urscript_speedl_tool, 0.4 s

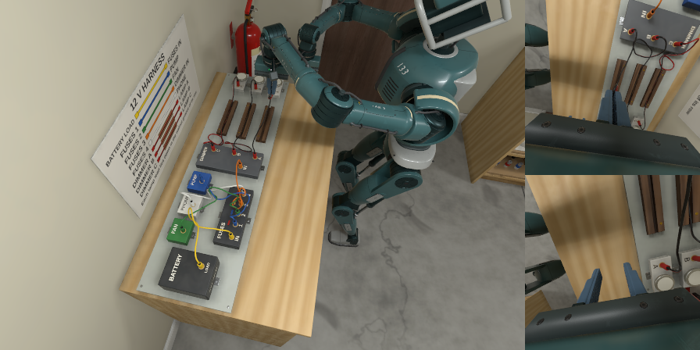R 174 873 994, -2 99 -15, -97 2 24, 40. L 40 748 818, 1 100 1, -98 0 22, 4. Base. Camera 1019, 1 85 53, 100 -1 0

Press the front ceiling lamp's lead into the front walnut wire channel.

speedl(in_tool([0.122, 0.080, 0.013, 0.00, -0.34, -0.03]), a=5) # right
rq_move(163) # right
speedl(in_tool([0.119, 0.049, 0.144, 0.00, 0.00, 0.00]), a=5) # left
rq_move(254) # left
set_base([0.000, 0.000, 0.000])
